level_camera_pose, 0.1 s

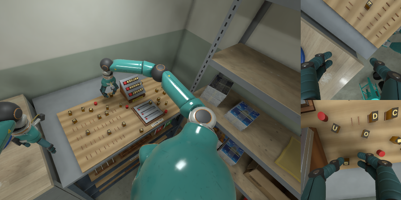R -177 724 663, 0 100 0, -85 0 -53, 32, tips 0 -25 146, 12 24 147, -12 24 147. L -373 625 241, 0 100 0, 96 0 -29, 93, tips 0 56 145, 12 -54 147, -12 -54 147. Base. Camera 1657, 10 75 66, 99 -14 0
R456681416500600500415500447032t500500500i500500500m500500500 L407656310500600500596500471093t500500500i500500500m500500500 B500500500

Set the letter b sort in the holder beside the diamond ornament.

R455682426500600501405500468032 Li500499500m500499500
